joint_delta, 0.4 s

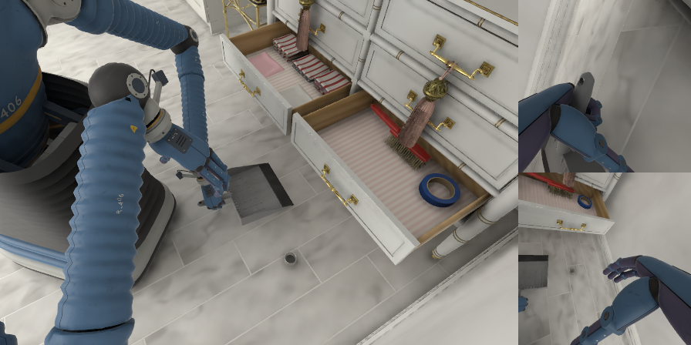R joints 96 28 -67 138 56 -115 100, 536 4 585, -19 9 -98, 98 -9 -20, 116, tips 15 -27 139, 23 111 142, 6 111 142, -11 112 137. L joints 44 52 -73 116 10 -47 10, 448 197 61, 12 28 -95, -46 87 19, 45, tips 11 29 137, 19 -33 67, 6 -29 66, -3 -14 70. Torso joints 16. Camera 790 -312 1108, -18 55 -82, 96 26 -3

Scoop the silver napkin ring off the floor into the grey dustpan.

R501500501500501499500500i500500500m500500500r500500500 L572559406505595596323502t500499501i500499500m500498502r501502498
